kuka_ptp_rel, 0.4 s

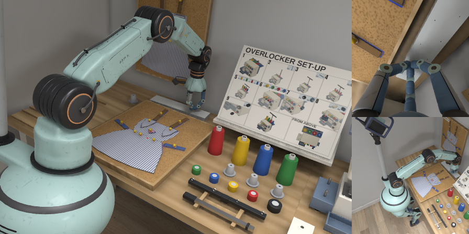R joints 6 52 63 1 57 -5, 621 -65 24, -1 0 -100, 100 -3 -1, 0, tips 0 -7 145, 7 4 145, -8 5 145. Torso joints 262. Base. Camera -525 -574 668, 78 40 -49, 50 -86 9

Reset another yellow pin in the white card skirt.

GRIP(15.1)
SET_thumb({thumb_x 0.0, thumb_y -8.3, thumb_z 1.1})
SET_index({index_x 9.1, index_y 5.0, index_z 2.1})
SET_middle({middle_x -6.7, middle_y 3.9, middle_z 1.5})
